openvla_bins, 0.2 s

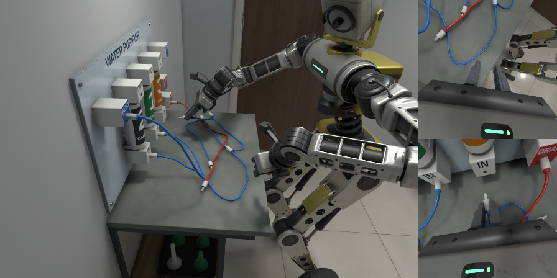R -81 -89 1080, -66 62 43, 1 -56 83, 11. L 155 94 800, -17 39 90, 96 -15 25, 30. Base. Camera 616, 1 -83 -55

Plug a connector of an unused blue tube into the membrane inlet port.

116 128 131 128 133 132 0 128 128 128 128 128 128 69 128 128 128
